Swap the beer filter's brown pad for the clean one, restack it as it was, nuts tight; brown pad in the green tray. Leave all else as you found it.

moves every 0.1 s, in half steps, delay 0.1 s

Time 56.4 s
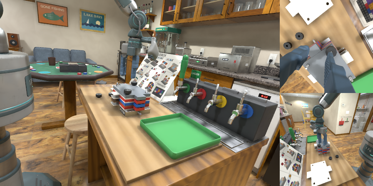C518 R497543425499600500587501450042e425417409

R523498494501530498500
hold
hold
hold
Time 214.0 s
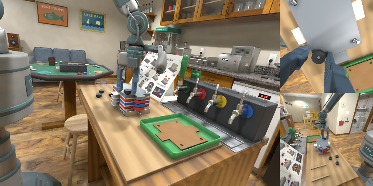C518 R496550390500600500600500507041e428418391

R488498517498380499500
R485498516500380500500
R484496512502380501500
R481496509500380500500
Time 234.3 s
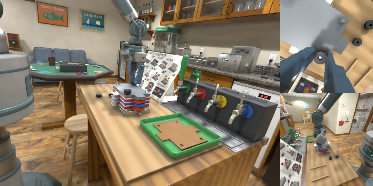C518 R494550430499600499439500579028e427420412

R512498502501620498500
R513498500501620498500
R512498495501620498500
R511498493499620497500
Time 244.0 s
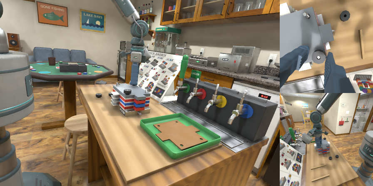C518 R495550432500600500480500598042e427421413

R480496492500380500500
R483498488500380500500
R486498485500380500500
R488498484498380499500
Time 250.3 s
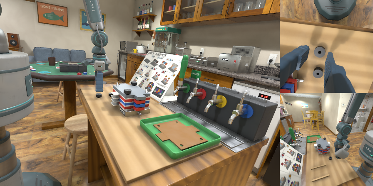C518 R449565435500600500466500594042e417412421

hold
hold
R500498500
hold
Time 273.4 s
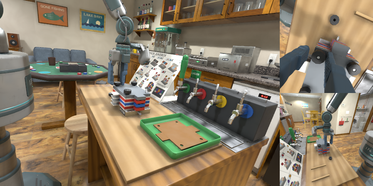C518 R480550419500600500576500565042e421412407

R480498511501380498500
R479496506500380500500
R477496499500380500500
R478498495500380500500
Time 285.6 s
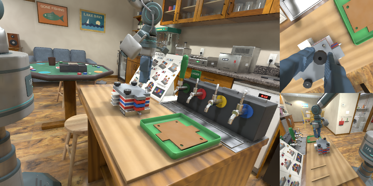C518 R509540398499600501478500402028e430421394

hold
hold
hold
hold
R497496503
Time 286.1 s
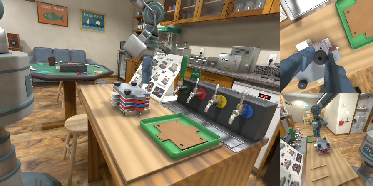C518 R509540398500600500480500402028e430421394

hold
hold
hold
R502510501
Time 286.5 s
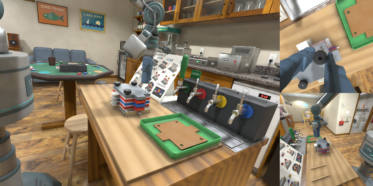C518 R509540398500600500480500402028e430421395

R506522500
R506526500
R502522501
R498516499
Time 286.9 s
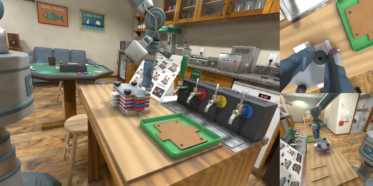C518 R511545398499600500480500402028e432424395

R496514501
R496514501
R496514501
R498512499
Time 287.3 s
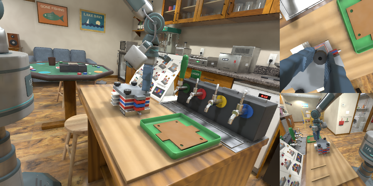C518 R510549398500600500480500402028e434426395

R497508501501508498500
R491504503501548498500
R486502506500594500500
R484502510502616501500
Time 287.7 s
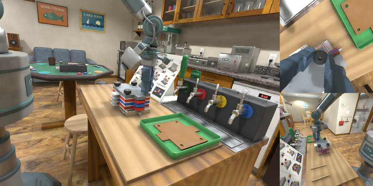C518 R510550398500600500457500410028e434427395

R486502512502620501500
R489502515503622499500
R491502516503622499500
R495502517503620499500
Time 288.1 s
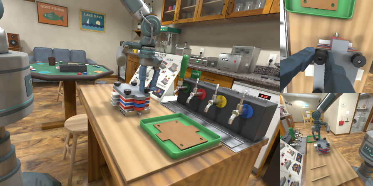C518 R508550400500600499403500478028e433426396

R499502516503620499500
R502502515503622499500
R504502514503622499500
R507502513503622499500
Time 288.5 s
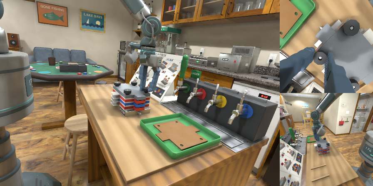C518 R508550403499600499422500562028e434426398

R510502509501620498500
R511502505501620498500
R511502504501622498500
R513502500501622498500
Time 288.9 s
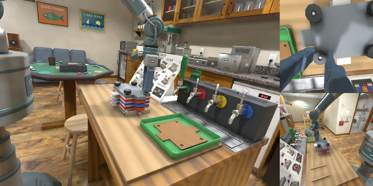C518 R511550405499600500499500600028e435428398

R511502497501622498500
R511502493501622498500
R507502490501622498500
R505502489499620497500
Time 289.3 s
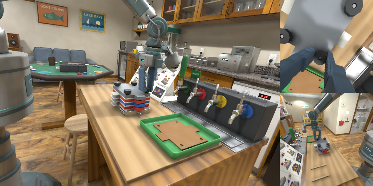C518 R514550403499600500578500563028e436431398

R502502488499620497500
R498502487501622498500
R496502486500622500500
R491500487500622500500
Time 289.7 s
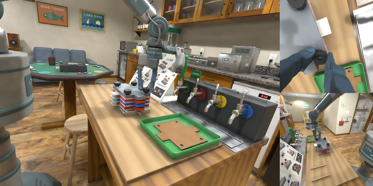C518 R515550400500600501595500468028e436431396

R489500488500622500500
R486500491500622500500
R485500493500612500500
R489500496500570500500
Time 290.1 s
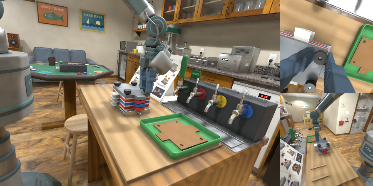C518 R512550398500600500536500407028e435429395

R494498500500526500500
hold
hold
R497498501500500500513
hold
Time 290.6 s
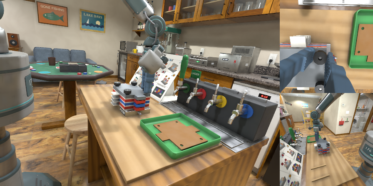C518 R512550398500600500525500403028e435429395

hold
hold
R497498501500496500500
R501496498500476500500
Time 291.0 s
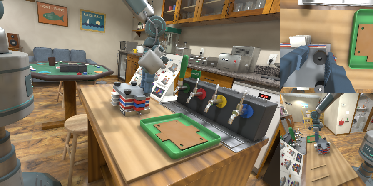C518 R512550398500600500526500403042e435429395

R508496496500452500500
R512496502500420500500
R512496510500394500500
R508496515500382500500
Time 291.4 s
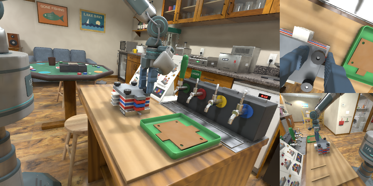C518 R514550398500600500565500424042e436430394

R505498516501378498500
R502496520501378498500
R498496520499380497500
R492496519498380499500
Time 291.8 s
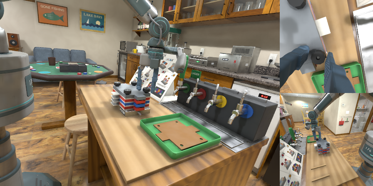C518 R516550402500600500600500504042e437432396

R488496517500380500500
R487496515500380500500
R483498514500380500500
R480498511500380500500
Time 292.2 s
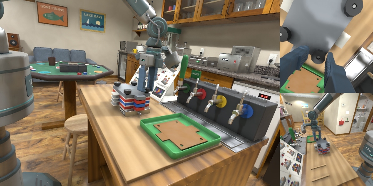C518 R514550405500600500550500587042e436430399

R477498506500382500500
R479496500500382500500
R478496495500380500500
R480498492500380500500
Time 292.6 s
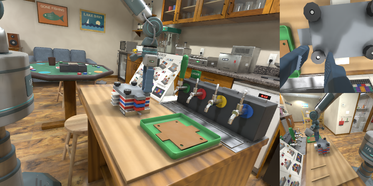C518 R509550406501600500464500593042e434427399

R482498490500380500500
R485496487499380502500
R488496484497380501500
R491498481498380499500
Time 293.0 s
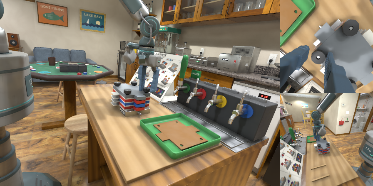C518 R507550403500600500408500540042e433425398

R496498480500380500500
R502496482500380500500
R505496483498382499500
R506498487498390499500
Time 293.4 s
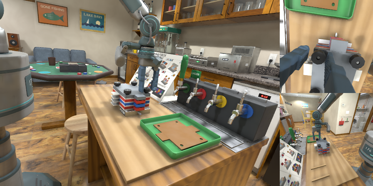C518 R507550399500600501417500444042e433425395

R507498492498406499500
R505496497498444499500
R503496503498482499460
R501496504500498500500
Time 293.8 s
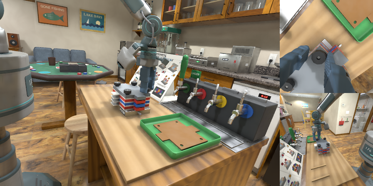C518 R509550398500600500449500414042e434427395

hold
hold
hold
hold
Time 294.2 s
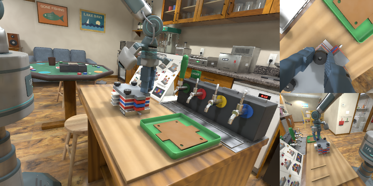C518 R509550398500600500449500414029e434427395

R496498501501506498500
R492498504501536498500
R489498507501570498500
R488498511501596498500
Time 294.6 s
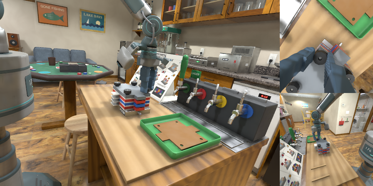C518 R509550399500600500429500430028e434426395

R490498514503612499500
R493498517503620499500
R495498515503620499500
R499498516503620499500
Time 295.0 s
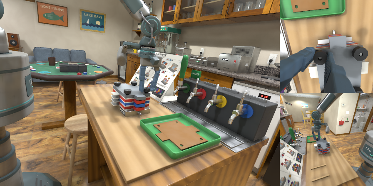C518 R508550401500600499400500498028e433426396

R502498515503620499500
R506498514501620498500
R509498513501620498500
R510498509501620498500
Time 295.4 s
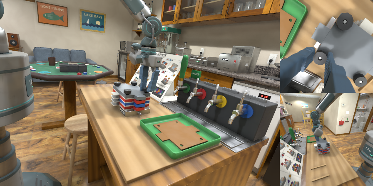C518 R509550404499600500436500577028e434427398

R513498506501620498500
R512498502501620498500
R513498500501620498500
R512498495501620498500
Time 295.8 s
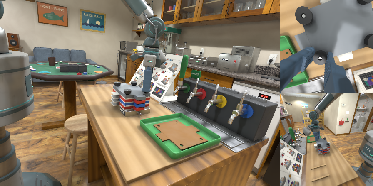C518 R512550405499600500531500595028e435430398

R511498493501620498500
R509498490501620498500
R505498489501620498500
R502498486500620500500
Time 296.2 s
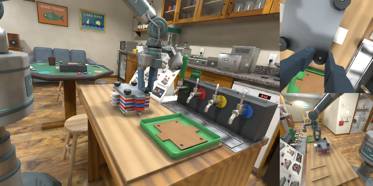C518 R514550403500600500589500546028e436431397

R500498485500620500500
R496498486500620500500
R492498485500620500500
R489498488500620500500
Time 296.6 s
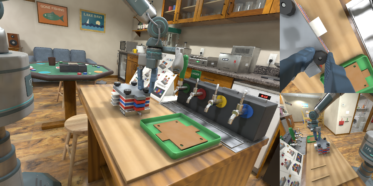C518 R514550400500600500591500459028e436431396

R486498490500616500500
R487498494500598500500
R489498496500574500513
R492498498500540500500
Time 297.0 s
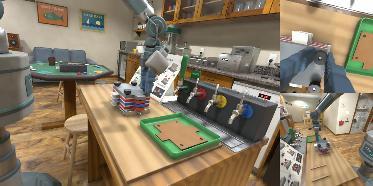C518 R512550398500600500536500407028e435429395

R496498499500514500500
hold
R497496501
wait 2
R501494498500490500500
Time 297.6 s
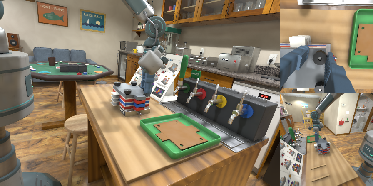C518 R512551398500600500525500403042e435429395

R504494495500474500500
R506496500500436500500
R510498507500400500500
R510496514500382500500
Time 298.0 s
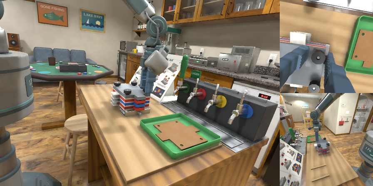C518 R514550397500600500555500417042e436430395

R507496517500380500500
R505496518501380498500
R500498519501380498500
R496498520501380498500
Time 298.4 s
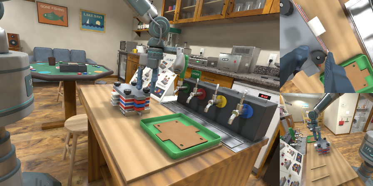C518 R516550400500600500598500480042e437432396

R492496519501380498500
R488496517500380500500
R485496514498380499500
R482498511500380500500
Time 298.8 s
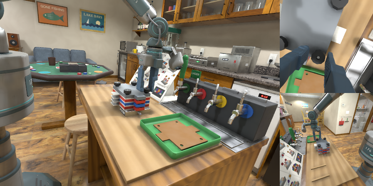C518 R514550405500600500569500572042e436431399

R479496508500380500500
R478496504500380500500
R477496499500380500500
R479498493500380500500
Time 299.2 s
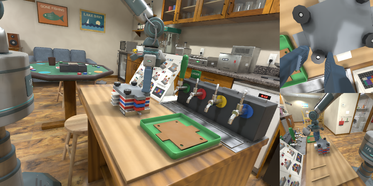C518 R511550406500600500486500599042e434427399

R480498490500380500500
R483496488500380500500
R486496485500380500500
R491498482497380501500
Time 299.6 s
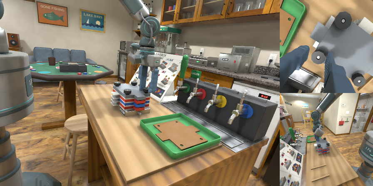C518 R508550404501600500420500560042e433425398

R495498482498386499500
R496498486500414500500
R496496492500448500500
R501496498498476499500
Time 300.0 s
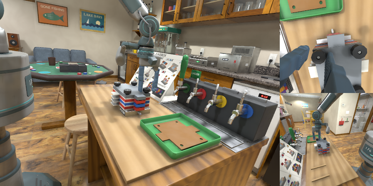C518 R506550400500600501402500481042e433425396

R504496501498494499460
R503498503
hold
R497498501500500500500
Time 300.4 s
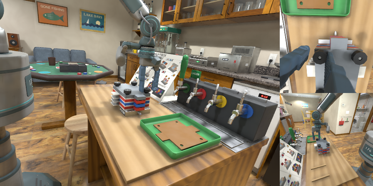C518 R508550400500600500403500475029e433426396

hold
hold
R496496501500506500500
R496496505501540498500
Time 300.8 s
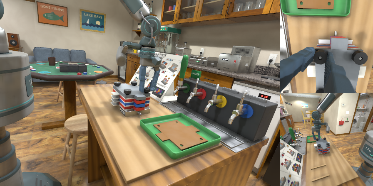C518 R508550400500600500403500475028e433426396

R497496510501578498500
R498496512501604498500
R502498515501614498500
R504498514501618498500
